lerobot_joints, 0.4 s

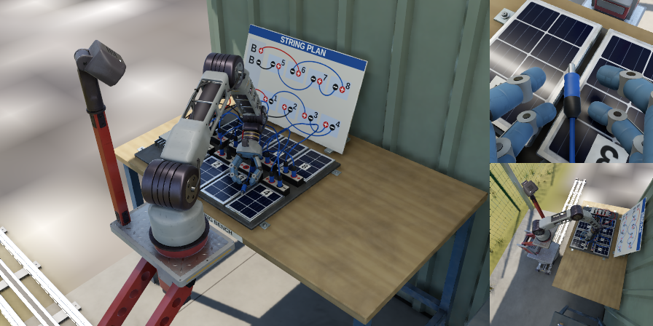R joints -24 64 83 -5 81 -93, 643 167 61, -64 -38 -67, -51 86 -1, 43, tips 18 -29 147, 18 30 147, -18 23 147, -18 -23 146. Torso joints 513. Camera -415 -1007 1267, 55 60 -58, 71 -70 -6
{"j1.pos": -24.4, "j2.pos": 64.1, "j3.pos": 83.0, "j4.pos": -4.9, "j5.pos": 80.8, "j6.pos": -93.2, "grip.pos": 34, "thumb_x.pos": 18.4, "thumb_y.pos": -29.3, "thumb_z.pos": 146.8, "index_x.pos": 18.4, "index_y.pos": 30.0, "index_z.pos": 146.9, "middle_x.pos": -18.4, "middle_y.pos": 23.4, "middle_z.pos": 146.6, "ring_x.pos": -18.4, "ring_y.pos": -22.8, "ring_z.pos": 146.4, "t1.pos": 513.0}

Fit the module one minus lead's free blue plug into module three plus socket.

{"j1.pos": -24.5, "j2.pos": 64.2, "j3.pos": 83.7, "j4.pos": -5.0, "j5.pos": 80.3, "j6.pos": -93.2, "grip.pos": 34, "thumb_x.pos": 18.4, "thumb_y.pos": -29.2, "thumb_z.pos": 146.7, "index_x.pos": 18.4, "index_y.pos": 29.9, "index_z.pos": 146.6, "middle_x.pos": -18.4, "middle_y.pos": 23.3, "middle_z.pos": 146.6, "ring_x.pos": -18.4, "ring_y.pos": -22.7, "ring_z.pos": 145.6, "t1.pos": 513.0}
